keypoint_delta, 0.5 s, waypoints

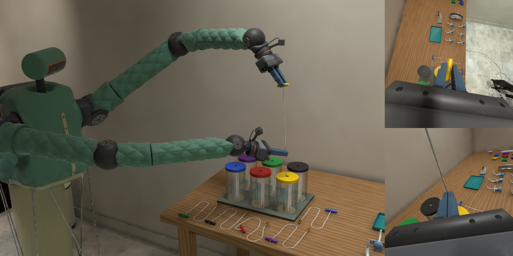R 350 663 1672, 97 22 9, 9 0 -100, 0. L 335 373 1675, 48 78 -39, -63 0 -77, 13. Camera 922, -1 31 95, 100 4 0

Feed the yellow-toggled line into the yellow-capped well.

R500530500501499495500499504 L500530499507499511491499491
